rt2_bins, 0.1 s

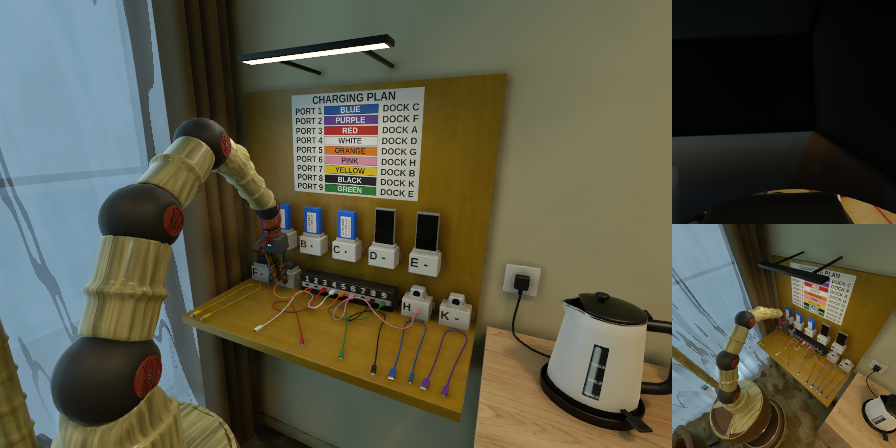R 724 201 52, 19 -1 -98, -2 -100 0, 20. Base. Camera -181 -457 552, 87 42 -26, 43 -90 0

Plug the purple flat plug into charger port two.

0 124 128 139 128 128 128 216 128 128 128
